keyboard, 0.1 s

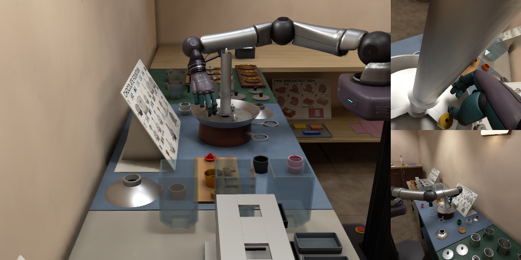R 48 518 1409, 14 99 2, 17 0 -98, 22, tips 14 30 123, 24 67 125, 7 68 125, -10 40 66, -21 39 59. Base. Camera 642, 0 39 92, 100 1 0

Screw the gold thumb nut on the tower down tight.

> a2 w1 z8
